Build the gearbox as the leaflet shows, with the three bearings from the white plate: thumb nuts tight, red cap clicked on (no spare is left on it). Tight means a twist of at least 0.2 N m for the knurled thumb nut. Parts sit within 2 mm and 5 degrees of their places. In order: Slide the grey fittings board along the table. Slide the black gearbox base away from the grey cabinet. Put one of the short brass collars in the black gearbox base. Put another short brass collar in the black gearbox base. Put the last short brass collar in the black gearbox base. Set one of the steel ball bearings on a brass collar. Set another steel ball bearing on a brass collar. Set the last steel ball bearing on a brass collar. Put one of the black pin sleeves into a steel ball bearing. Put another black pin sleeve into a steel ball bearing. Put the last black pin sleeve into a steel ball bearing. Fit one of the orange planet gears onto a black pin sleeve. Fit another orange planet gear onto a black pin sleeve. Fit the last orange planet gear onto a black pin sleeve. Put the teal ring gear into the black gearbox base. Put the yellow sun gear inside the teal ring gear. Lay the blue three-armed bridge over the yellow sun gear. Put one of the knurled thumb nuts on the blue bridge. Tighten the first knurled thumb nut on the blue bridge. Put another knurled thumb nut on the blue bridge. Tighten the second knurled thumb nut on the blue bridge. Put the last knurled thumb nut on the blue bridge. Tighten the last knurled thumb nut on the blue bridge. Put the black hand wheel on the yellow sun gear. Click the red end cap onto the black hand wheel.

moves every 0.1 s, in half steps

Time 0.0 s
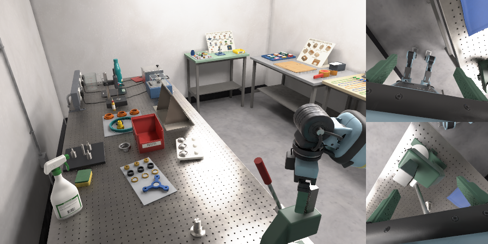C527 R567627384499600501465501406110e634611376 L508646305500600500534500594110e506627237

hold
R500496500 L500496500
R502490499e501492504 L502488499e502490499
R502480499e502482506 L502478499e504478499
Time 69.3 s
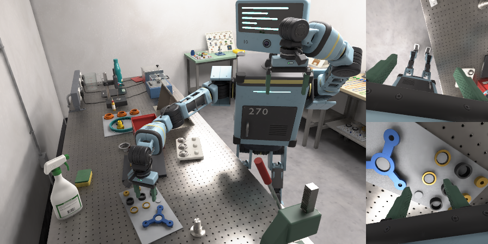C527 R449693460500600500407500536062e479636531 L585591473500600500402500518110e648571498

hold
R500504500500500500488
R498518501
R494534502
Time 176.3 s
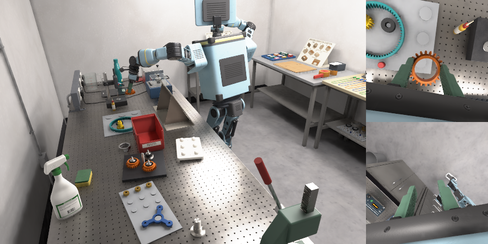C527 R570618878490598516597514479041e644596879 L395663695467594493480500598051e481591667

B483505500
B477507500
B470508500
B464510500
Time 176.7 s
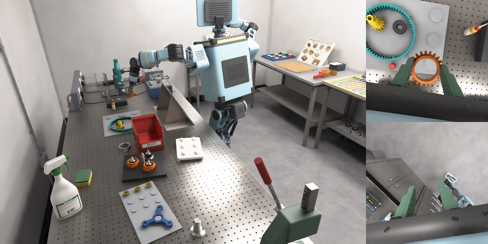C527 R573618867490598516597514479041e647596870 L399663684467594493480500598051e483591657

B458512501
B453513501
B448514500
B444516500
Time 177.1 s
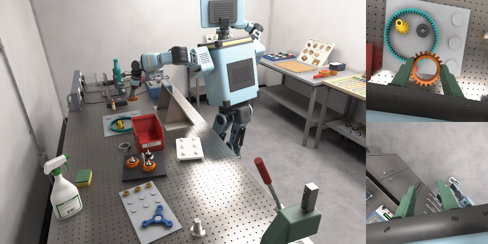C527 R579618845490598516597514479041e653596850 L405663662467594493480500598051e490591637

B441517500
B437518500
B435518500
B433518501
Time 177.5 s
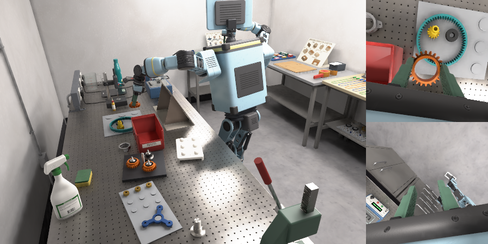C527 R587618817490598517597514479041e661596822 L413663634467594493480500598051e498591609

B432519501
B431520501
B431519500
B432519500
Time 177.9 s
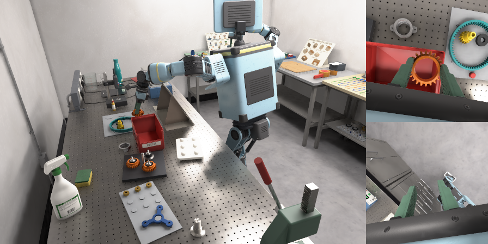C527 R596618787490598517597514479041e669596792 L423663603467594493479500598051e507591579

B434519500
B437518501
B439517501
B443516500
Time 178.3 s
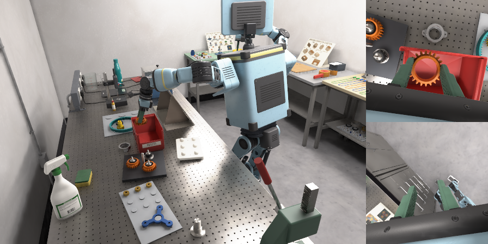C527 R604618759490598517597514480041e678596764 L431663575467594493479500598051e516591550

B447515500
B451513500
B456512500
B463511500
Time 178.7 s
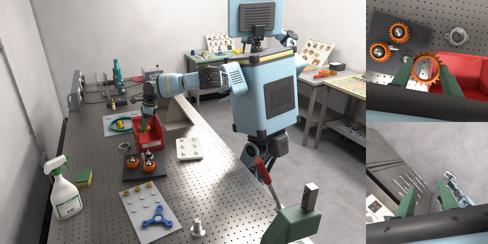C527 R611618738490598517597514480041e684596743 L438663555467594493479500598051e522591529

B469509500
B474507500
B481505500
B488503501
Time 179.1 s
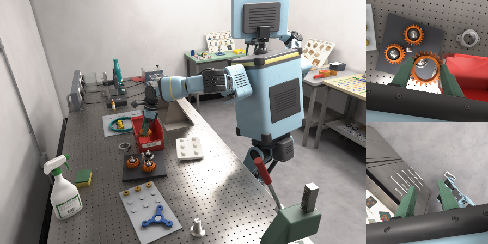C527 R614617728490598517597514480041e688596731 L441663544467594493479499598051e526591517

B494502501
hold
hold
hold
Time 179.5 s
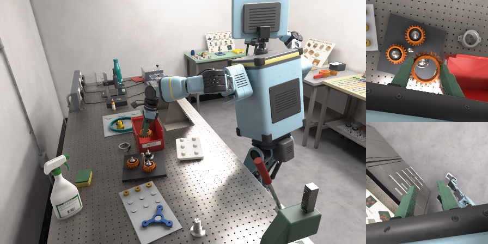C527 R613618728490598517597514480041e688596730 L441663544467594493479500598051e526591516

hold
hold
hold
hold
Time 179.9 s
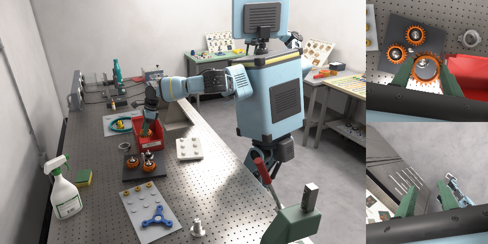C527 R614618727490598517597514480041e688596730 L441663544467594493479500598051e526591516

L500522500
L499546498
L499566498
L501576497
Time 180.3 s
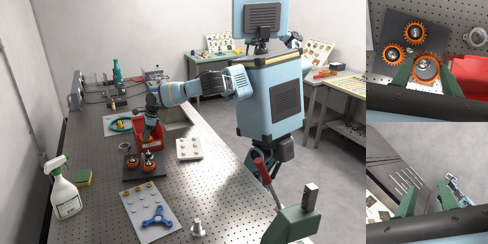C527 R614618727490598517597514480041e688596730 L441674543467594493479500598051e524593516

L502566499500502500500
L501544497e487518498
L500520500
L500506500
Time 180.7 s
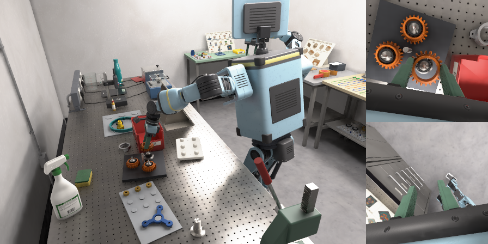C527 R614618727490598517597514480041e688596729 L441682543467594493480500598051e521596516

hold
hold
L501516497502498499500
L501534497502496499500
